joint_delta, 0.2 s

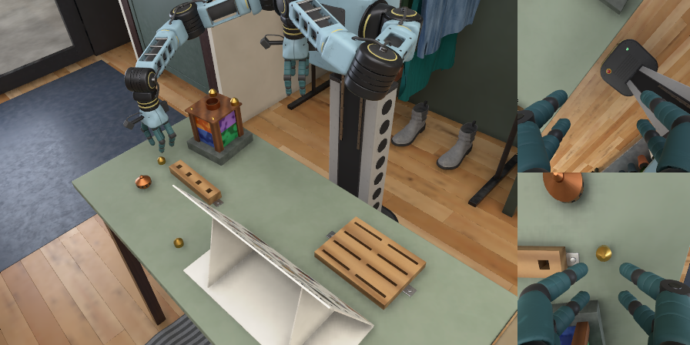R joints 76 38 -83 72 -100 86 -58, 564 -234 71, -1 0 -100, 3 -100 0, 34, tips 19 -25 131, 19 25 131, -19 25 131, -19 -25 131. L joints 99 29 -75 135 -71 98 -33, 252 52 251, 0 0 -100, -78 -63 0, 79, tips 19 48 131, 19 -48 131, -19 -48 131, -19 48 131. Torso joints 727. Base. Camera 988 817 895, -44 -59 -67, -75 66 -10

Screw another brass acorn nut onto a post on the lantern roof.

R487500495500489479500500t500500500i500500500m500500500r500499500 L500500500500500500500501t500500500i500500500m500499500r500501500 B500500500
